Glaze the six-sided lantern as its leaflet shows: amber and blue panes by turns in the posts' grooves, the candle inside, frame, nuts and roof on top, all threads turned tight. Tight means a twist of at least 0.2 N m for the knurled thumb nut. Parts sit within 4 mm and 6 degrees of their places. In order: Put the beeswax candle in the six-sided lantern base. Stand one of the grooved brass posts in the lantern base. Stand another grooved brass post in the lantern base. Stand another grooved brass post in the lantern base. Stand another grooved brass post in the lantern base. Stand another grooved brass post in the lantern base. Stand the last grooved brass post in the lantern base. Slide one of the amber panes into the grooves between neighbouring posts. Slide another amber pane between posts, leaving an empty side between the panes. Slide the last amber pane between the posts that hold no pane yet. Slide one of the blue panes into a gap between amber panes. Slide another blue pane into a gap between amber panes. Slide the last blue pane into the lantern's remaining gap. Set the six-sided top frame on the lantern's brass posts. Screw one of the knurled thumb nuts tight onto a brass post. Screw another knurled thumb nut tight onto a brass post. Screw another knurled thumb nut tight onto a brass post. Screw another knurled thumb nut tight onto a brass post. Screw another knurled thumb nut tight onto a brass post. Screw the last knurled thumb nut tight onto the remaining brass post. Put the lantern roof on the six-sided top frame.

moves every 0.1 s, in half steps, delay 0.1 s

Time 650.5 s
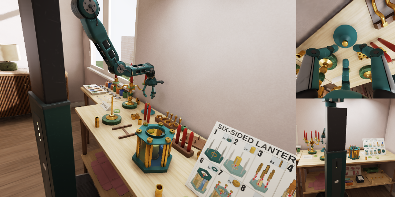C519 R515594549500600500455500411044t500470652i526515653m474515653e458534490

R500504500
R500518500
R500536500
R499544502
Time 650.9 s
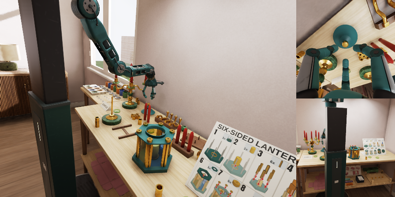C519 R515598549500600500455500411044t500470652i526515653m474515653e458534490

R499544502
R499544502
R499544502
R499538502
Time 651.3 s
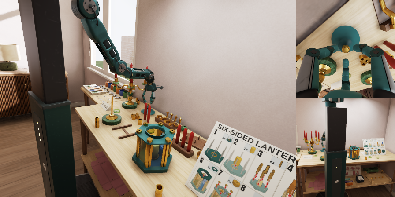C519 R514608550499600500455500411044t500470652i526515653m474515653e459532491

R500528500
R498514499
hold
R500500500
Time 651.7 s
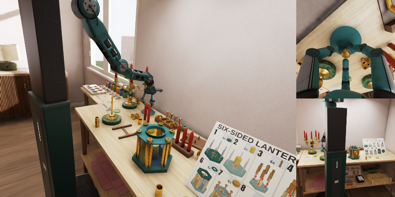C519 R514611549500600500455500411044t500470652i526515653m474515653e460531492

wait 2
Rt500503500i497498500m503498500
Rt500508500i492496500m508495500
Rt500512500i489494500m511494500
Rt500512500i489494500m511493500
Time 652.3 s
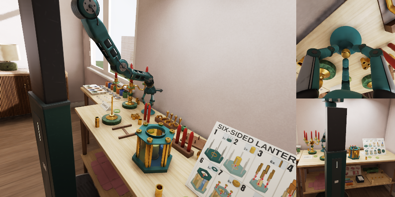C519 R514611550500600500455500411033t500475652i522513653m479512653e460531492

Rt500510500i490494499m506497499
Rt500502500i499499499m501499499
Rt500509495i487493492m514492492
Rt500517489i476487484m525486484
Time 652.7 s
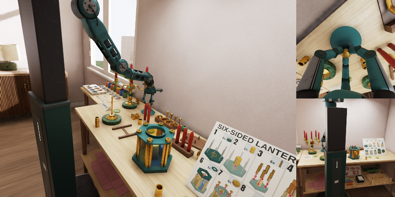C519 R514611550500600500455500411020t500482653i517510653m484509653e460531492

R500496500t500524485i469482477m531482477
R500470500m531482477
R500438500500502500500
R500406500500510500500i469482477
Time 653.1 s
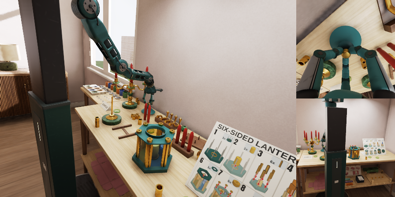C519 R514607550500600500455500411017t500484651i515509652m486508652e458533491

R500386500500518500500
R500374494500522500500
R500374484498522499500
R505386457497518497500
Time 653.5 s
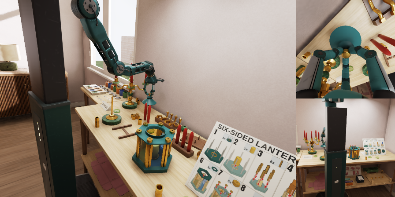C519 R514583549501600501444501417017t500484651i515509652m486508652e456535489

R509404427494514498500
R510430398494516498500
R507452383496520499500
R503476372499524502500
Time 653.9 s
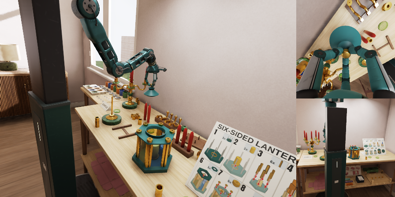C519 R516565532504600498434501424017t500484651i515509652m486508652e455538482

R503490369500526503500
R501496368502528504500
R501498368502528504500
R501500368502528504500
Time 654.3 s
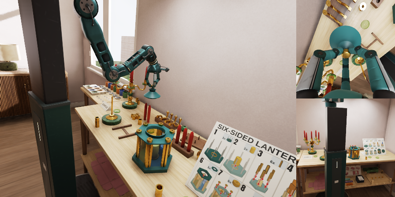C519 R516562505502600500421501439017t500484651i515509652m486508652e451542470

R503500369500526503500
R504500368499524502500
R504500370497524500500
R504500370497524500500
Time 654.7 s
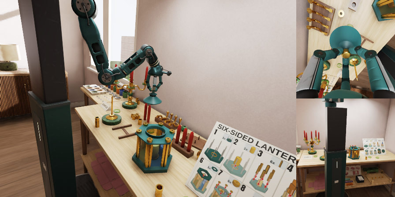C519 R517562477500600501411500455017t500484651i515509652m486508652e448544461

R504498370500522500500
R504498370500522500500
R504498370497522500500
R504500370497522500500
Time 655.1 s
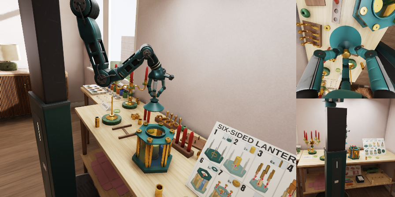C519 R518562449500600501405501470017t500484651i515509652m486508652e449543453

R506500372497522500500
R504502373499522502500
R503506378500522500500
R503516400498518499500
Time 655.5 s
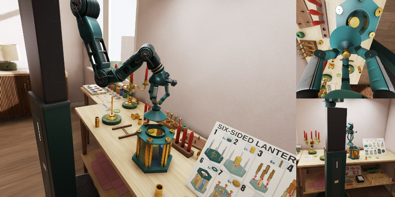C519 R519563422500600501401500486017t500484651i515509652m486508652e452540443

R503522432497512500500
R501514467497506500500
hold
R500500503i469483477m531484477
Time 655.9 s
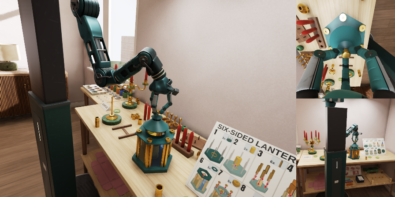C519 R519566409500600501400500494017t500484651i515509652m486508652e453540440

Ri469483477m531484477
Ri469483477m531484477
Ri469483477m531484477
R501502498i469483477m531484477
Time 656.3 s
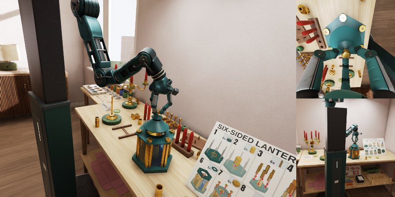C519 R519566409500600500400500494017t500484651i515509652m486508652e453540440

R504510501500500503500i469483477m531484477
R505514504i469483477m531484477
R503514503500500503500i469483477m531484477
R500514500i469483477m531484477
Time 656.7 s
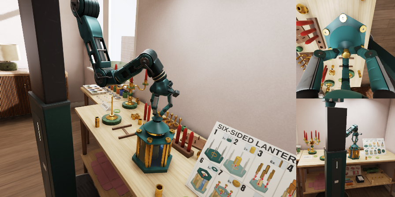C519 R520569410498600500400498494017t500484651i515509652m486508652e453540440

R500512500i469483477m531484477
R500512500i468483477m531484477
R500512500i468483477m531484477
R500510500i468483477m531484477
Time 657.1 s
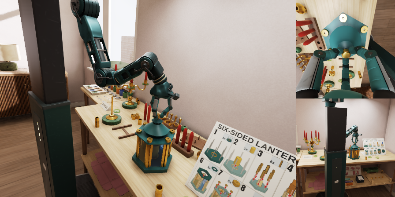C519 R520572409498600500400498494017t500484651i515509652m486508652e452540441

Ri468483477m531484477
R499502502i468483477m531484477
Ri468483477m531484477
Ri468483477m531484477
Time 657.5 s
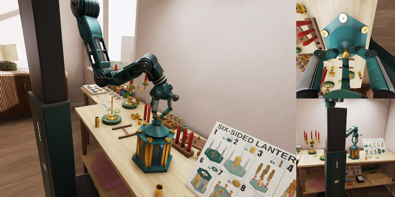C519 R520572409498600500400498494017t500484651i515509652m486508652e452540441

Rt500512494i483491490m517491490
Rt500499500i499500500m501500500
Ri501500500m499500500
R500504500t500499500i501501500m499501500
Rt500499500i501501500m499501500
Rt500498500i502501500m498501500
Rt500491500i507504500m491505500
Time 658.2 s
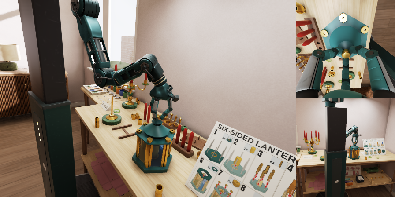C519 R520573409498600500400498494023t500481652i518510653m483510653e452540441

Rt500485500i511507499m487507499
Rt500482501i514508500m485509500
Rt500484500i514508500m486508500
Rt500490500
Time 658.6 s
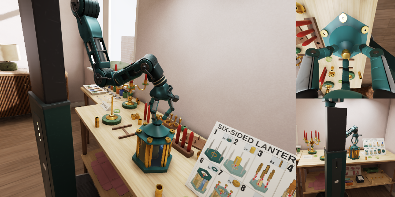C519 R520573409498600500400498494054t500464653i530517652m470517652e452540441

hold
hold
hold
R500484500
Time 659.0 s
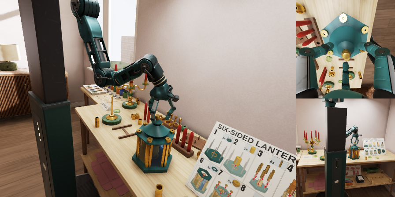C519 R520573409498600500400498494069t500457652i537521653m463521652e452540441

R500456500
R500428500
R500410500
R500400500
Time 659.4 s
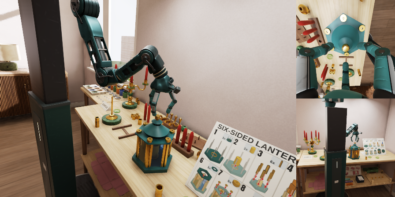C519 R520559409498600500400498494069t500457652i537521653m463521652e457537438

R500398500
R500406500
R500422500
R500448500
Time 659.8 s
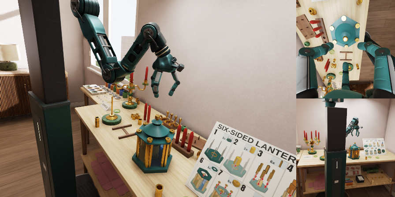C519 R520539409498600500400498494069t500457652i537521653m463521652e466531432

R500476500
hold
hold
hold
